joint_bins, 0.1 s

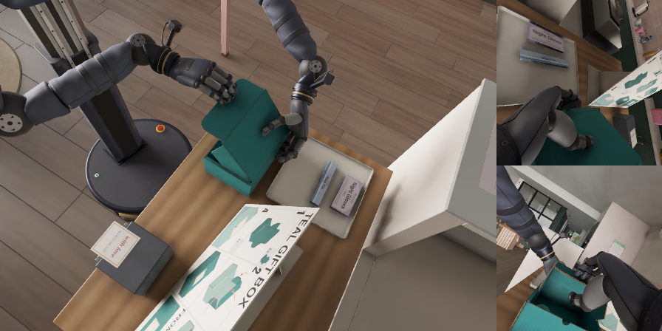R joints 22 7 -80 100 -55 -64 86, 443 151 1043, 65 31 -70, 69 14 71, 34, tips 15 22 124, 21 71 125, 4 72 125, -12 72 121, -27 74 109. L joints 45 34 -62 50 128 -50 21, 608 163 972, -20 -96 -20, -79 3 61, 70, tips 16 -4 125, 21 -89 126, 4 -89 125, -13 -90 121, -27 -91 108. Torso joints 887. Base. Camera 789 -203 1632, -25 37 -89, 73 68 8

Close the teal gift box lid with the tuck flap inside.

126 129 127 126 124 129 132 90 128 128 128 128 128 128 128 128 128 128 128 128 128 128 128 127 129 129 130 127 130 125 187 128 128 128 128 128 128 128 128 128 128 128 128 128 128 128 128 128 128 128
